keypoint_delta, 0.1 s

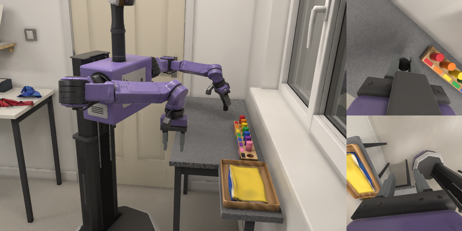R 14 543 1099, 0 100 0, -99 0 11, 50. L 323 604 1808, 41 90 17, 39 0 -92, 29. Base. Camera 1515, 1 36 93, 100 -2 0

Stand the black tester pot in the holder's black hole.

L478499433495500487511500483 B500500500
